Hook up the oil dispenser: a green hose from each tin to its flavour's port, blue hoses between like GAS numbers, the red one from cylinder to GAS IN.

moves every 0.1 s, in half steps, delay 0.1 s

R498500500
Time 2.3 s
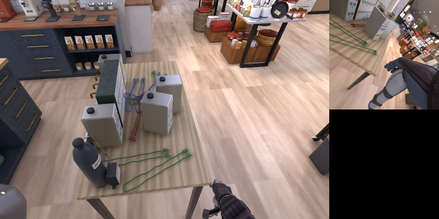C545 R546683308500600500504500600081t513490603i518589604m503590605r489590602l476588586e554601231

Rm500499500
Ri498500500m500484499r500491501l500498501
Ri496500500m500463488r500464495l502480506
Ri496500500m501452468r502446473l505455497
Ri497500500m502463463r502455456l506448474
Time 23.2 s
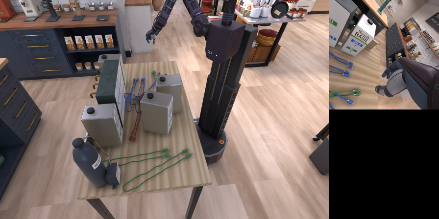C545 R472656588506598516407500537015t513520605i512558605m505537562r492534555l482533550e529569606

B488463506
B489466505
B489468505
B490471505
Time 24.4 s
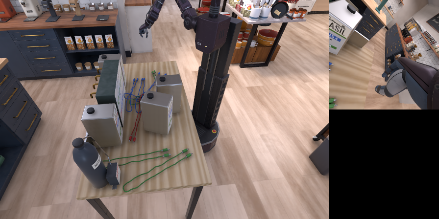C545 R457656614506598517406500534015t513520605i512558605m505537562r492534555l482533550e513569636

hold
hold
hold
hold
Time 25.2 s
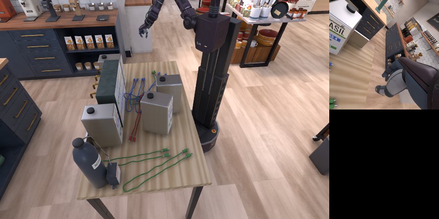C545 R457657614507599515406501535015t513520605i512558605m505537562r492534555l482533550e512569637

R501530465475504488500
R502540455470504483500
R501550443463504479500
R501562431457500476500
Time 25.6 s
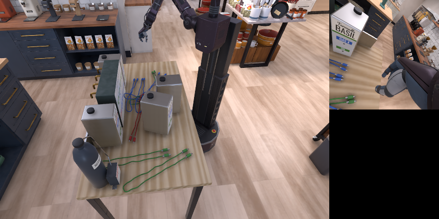C545 R457664606516599497408517535015t513520605i512558605m505537562r492534555l482533550e509575640

R501572420454498474500
R502578414456494474500
R503582408461490475500
R502584402468486482500
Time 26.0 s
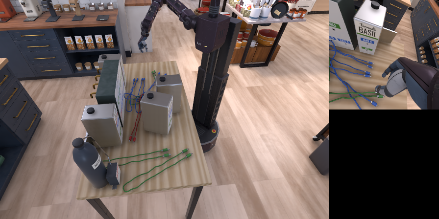C545 R458678589535588468413543524015t513520605i512558605m505537562r492534555l482533550e499591644

R503584400476482490500
R505586399482476501500
R506584401490474510500e499718465
R507582399498472521500e502678438
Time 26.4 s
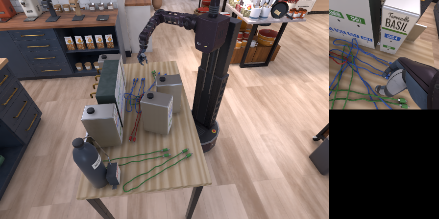C545 R459695569545580460414550504015t513520605i512558605m505537562r492534555l482533550e491628645

R508580395504470530500e499636423
R509576397506468540500
R508570405509468545500
R509562419509470545500
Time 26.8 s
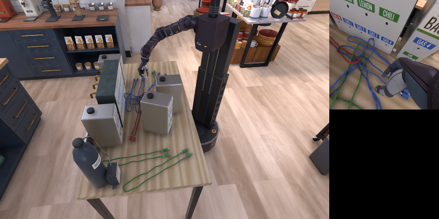C545 R459712549535589471406532485015t513520605i512558605m505537562r492534555l482533550e492658630

R509552431508474541500
R508540446507478535500
R506532456506482529500
R504524469503486524500
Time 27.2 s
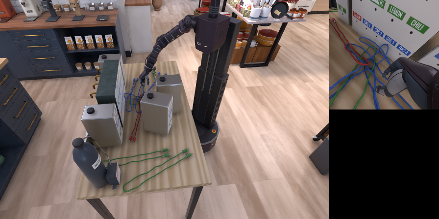C545 R460722536515597481405509469015t513520605i512558605m505537562r492534555l482533550e494671618

R502516479501492516500
R504508491502496508500
hold
R502498500
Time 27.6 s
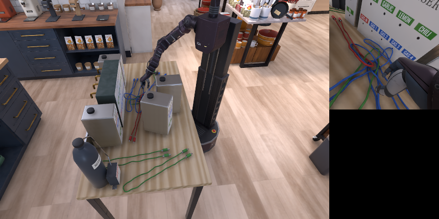C545 R460725532507598482407500464015t513520605i512558605m505537562r492534555l482533550e496674614

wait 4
R500498502
hold
hold
hold
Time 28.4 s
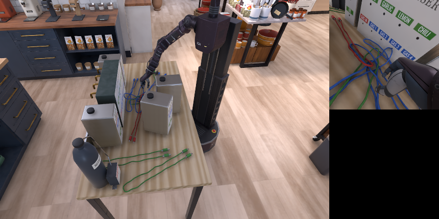C545 R460725533507598482407500464015t513520605i512558605m505537562r492534555l482533550e496674615

Rt500499500i500502501
Rt500493501i500510502
Rt500482501i500520501
Rt500474499i500526498
Rt500476498i500522497
hold
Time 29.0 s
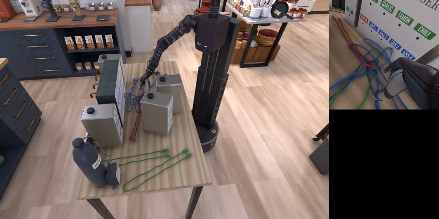C545 R460725533507598482407500464045t513501605i512581606m505537562r492534555l482533550e496674615

hold
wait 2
R503500495t500508500i500491501
R502500489t500513496i500488497
R501502484500502500500t500515490i500486491
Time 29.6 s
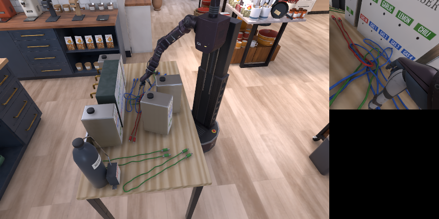C545 R460725533507598482407500464058t513491604i512588604m505537562r492534555l482533550e496674615

R502502479t500513487i501488487
R504504477500504500500t500511490i501490490
R502504477t501511495i501490495
R502504477t501510498i501490499
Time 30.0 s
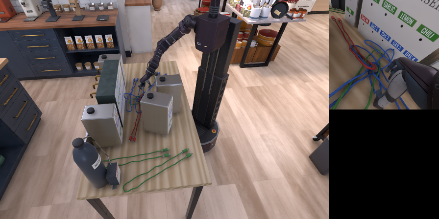C545 R460726529507598482406500466031t513509593i513569593m505537562r492534555l482533550e496676611

R502502477500502502500t501505499
R502502479500504502500i500495500
R502502479i500496500
R502504477498504500500
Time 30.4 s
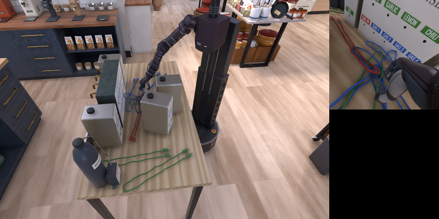C545 R460727525506598482405500467018t514518590i514559592m505537562r492534555l482533550e497678606

R502504477t500503500
R502502477500502500500t500504500
R502502479500502500500t500502500i501497499
R502502479500504500500t500502500i500500499
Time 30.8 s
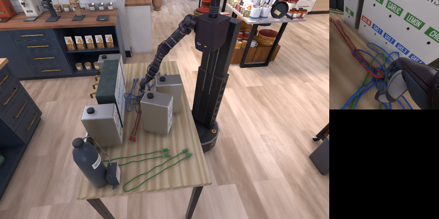C545 R460727520506598482405500469014t514520590i514557592m505537562r492534555l482533550e498679601

R502504479i500498499
R503510481i499501500
R501516485500502500500i500501501
R501522494
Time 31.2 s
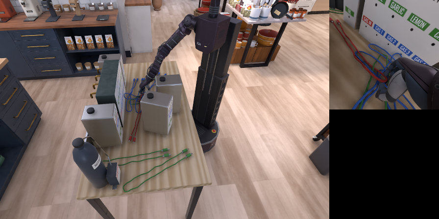C545 R460729516506598482404500471012t514522590i515555591m505537562r492534555l482533550e498680597

R502526498
R502522500
R504516499
hold
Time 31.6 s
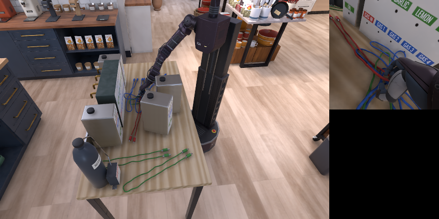C545 R460733515506598482404500472012t514522590i514557592m505537562r492534555l482533550e500682595

R502502500
hold
Rt500505500i500495500
hold
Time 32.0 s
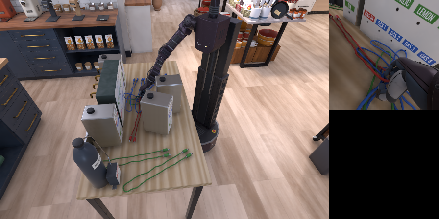C545 R460735515506598482404500472012t514522590i514557592m505537562r492534555l482533550e500682595

Ri500495500
Ri501495500
Ri501495500
Rt500496500i501495500
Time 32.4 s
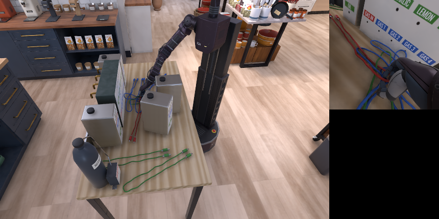C545 R460734515506598482404500472005t514527591i515551592m505536562r492534555l482533550e500682595

Rt500496500i500495500
Ri500495500
Ri500495499
Ri501495499
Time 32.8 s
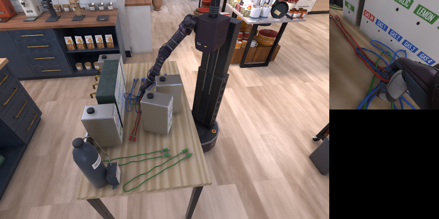C545 R460734515506598482404500472005t514523591i516545592m505536562r492534555l482533550e500682595

Ri501495498
Rt500503499i500498499
Rt501506498i501497497m500500498r500500498l500500498
Rt500505500i500498499m500500501r500500501l500500501
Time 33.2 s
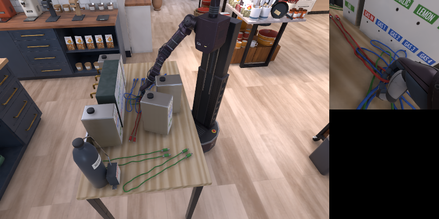C545 R460734515506598482404500472002t514523590i516540591m505536562r492534555l482533550e500682595

R502494500t500504501m500500501l500500501
R502488500t501501501i500499500r500500501
R502482500t501504498i501495497m500500499r500500499l500500499
R502480500t501506497i501493496m500500497r500500497l501500498e489490506
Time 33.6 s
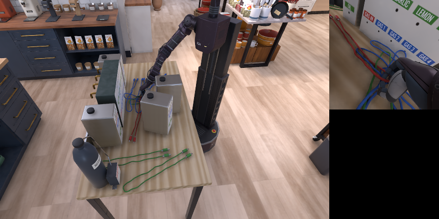C545 R460734515506598482404500472000t514527591i516541592m505536562r492534556l482533550e500682595

R502476500
R502470500i501494496m500500497r500500497l501500498
R504472499t501507498m500500497l501500498
Rr500500498
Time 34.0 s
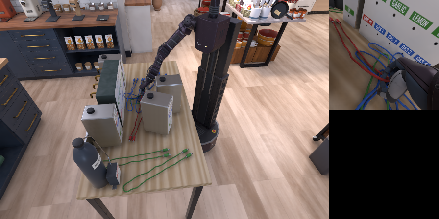C545 R460729515506598482404500472000t514526590i517541591m505536559r492534553l482533548e498680596

Rm500500497r500500498l500500498
R502498500r500500498l500500498
Rm500500497r500500498
Rr500500498l500500498
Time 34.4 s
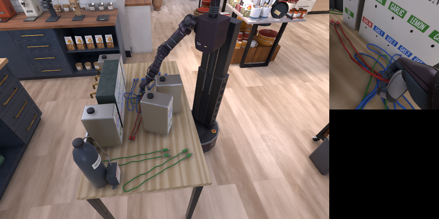C545 R460727515506598482404500472000t514527591i516541591m506537556r492533551l482533546e498680596

Rm500500498r500501498
Rm500501498l500501498
R501492506
R503484514r500501499
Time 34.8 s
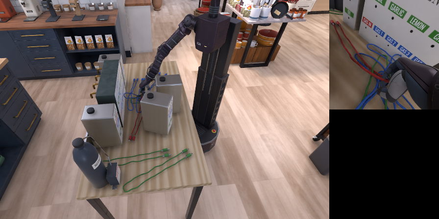C545 R460727515506598482404500472000t514527591i516541591m506537554r492534549l482533544e498680596

R503472526l500501499
R503460538498500500500
R501450549496500499500r499501499
R503442557495500497500
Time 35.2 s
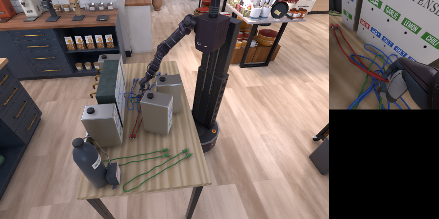C545 R460722520505598481404500472000t514527591i516541591m506538553r492535548l482535543e496678602

R501438559495502495500
R503438558495502495500r500501500
R503438558495500493500
R503436557495500493500e484442566
